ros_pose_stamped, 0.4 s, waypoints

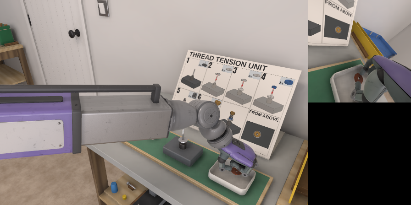R 722 -314 37, 0 0 -100, 66 -75 0, 5, tips 18 29 104, 18 65 106, 7 33 70, -7 29 64, -17 30 57. Base. Camera 239 -523 531, 58 66 -48, 74 -67 -3
pose: {position: {x: 0.7216, y: -0.3135, z: 0.0369}, orientation: {x: -0.937, y: -0.350, z: 0.001, w: 0.002}}
gripper: {position: 0.0055}
thumb: {thumb_x: 0.0176, thumb_y: 0.0286, thumb_z: 0.1044}
index: {index_x: 0.0177, index_y: 0.0654, index_z: 0.1056}
middle: {middle_x: 0.0070, middle_y: 0.0327, middle_z: 0.0699}
ring: {ring_x: -0.0075, ring_y: 0.0288, ring_z: 0.0643}
little: {little_x: -0.0173, little_y: 0.0305, little_z: 0.0570}
base: {forward: 0.0000, left: 0.0000, turn_left: 0.000}

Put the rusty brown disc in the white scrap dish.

pose: {position: {x: 0.7212, y: -0.3132, z: 0.0252}, orientation: {x: -0.937, y: -0.350, z: 0.001, w: 0.002}}
gripper: {position: 0.0000}
thumb: {thumb_x: 0.0183, thumb_y: 0.0367, thumb_z: 0.1006}
index: {index_x: 0.0199, index_y: 0.0547, index_z: 0.0999}
middle: {middle_x: 0.0071, middle_y: 0.0324, middle_z: 0.0705}
ring: {ring_x: -0.0078, ring_y: 0.0286, ring_z: 0.0640}
little: {little_x: -0.0163, little_y: 0.0305, little_z: 0.0578}
base: {forward: -0.0001, left: 0.0000, turn_left: 0.000}
